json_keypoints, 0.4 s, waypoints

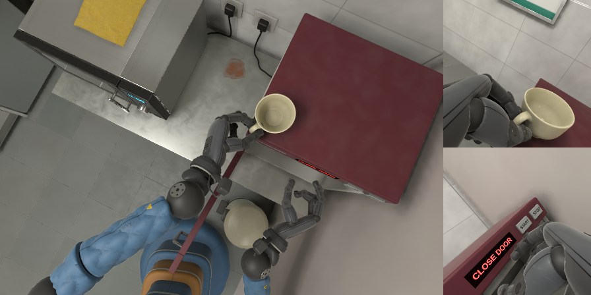R 588 -368 1221, 98 2 -19, 4 -99 11, 20, tips 21 18 124, 26 74 124, 6 35 96, -12 37 101. L 703 -222 1305, 36 -81 -47, -91 -41 0, 0, tips 20 -34 125, 23 -45 116, 6 -50 119, -13 -37 59. Camera 587 -163 1896, 11 1 -99, 12 -99 0
{"right": {"points": [469.8, -370.0, 1243.6, 586.9, -348.3, 1219.2, 588.4, -388.1, 1223.5], "thumb": [21.2, 18.2, 123.7], "index": [26.0, 74.2, 124.5], "middle": [5.6, 35.2, 95.7], "ring": [-12.0, 36.7, 101.4]}, "left": {"points": [660.2, -125.2, 1361.6, 694.1, -226.2, 1305.5, 712.4, -218.0, 1305.5], "thumb": [20.4, -33.8, 124.7], "index": [23.5, -44.6, 116.1], "middle": [5.6, -50.2, 118.9], "ring": [-13.0, -37.5, 59.2]}}

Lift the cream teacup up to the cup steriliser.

{"right": {"points": [469.7, -370.2, 1243.7, 586.9, -348.3, 1219.2, 588.3, -388.4, 1223.6], "thumb": [21.2, 17.7, 123.6], "index": [26.0, 74.4, 124.5], "middle": [5.6, 35.3, 95.7], "ring": [-12.0, 36.5, 101.6]}, "left": {"points": [658.6, -123.3, 1360.8, 692.4, -224.5, 1304.9, 710.7, -216.4, 1304.8], "thumb": [21.5, -55.0, 118.1], "index": [23.5, -42.4, 114.7], "middle": [5.6, -43.5, 114.7], "ring": [-13.1, -37.8, 59.8]}}
